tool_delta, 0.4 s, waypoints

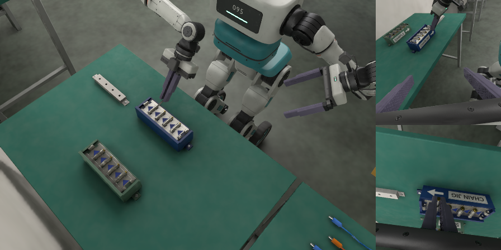R -90 866 642, -40 81 -42, 72 0 -69, 8. L 329 783 575, -79 61 11, 19 6 98, 128. Base. Camera 1790, -1 86 52, 100 1 0

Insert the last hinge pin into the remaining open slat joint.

R490497510500492500492 B500500500
